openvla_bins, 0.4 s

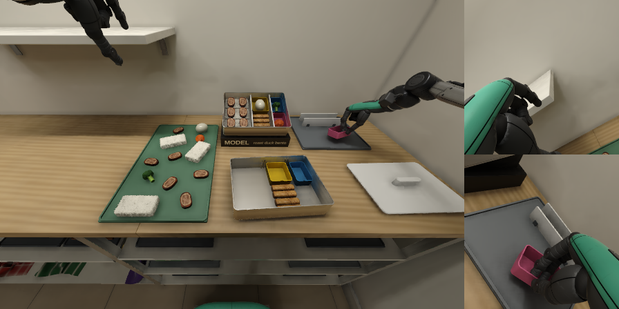R 442 -93 601, -1 74 68, -41 -62 67, 0, tips 15 41 125, 24 55 126, 6 54 126, -10 40 60, -22 40 55. L -222 -227 308, 0 22 98, 1 98 -22, 48, tips 15 -4 124, 15 -90 125, 6 -44 74, -10 -40 66, -22 -39 59. Base. Head 0 34. Camera 401, 0 -74 -67

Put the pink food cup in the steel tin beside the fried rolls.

123 108 102 125 139 137 0 128 128 128 128 128 128 128 128 128 128 128 128 128 128 128 128 128 128 128 128 128 129 128 128 128 128 128 128 128 128 128 128 128 128 128 128 128 128 128 128 128 128
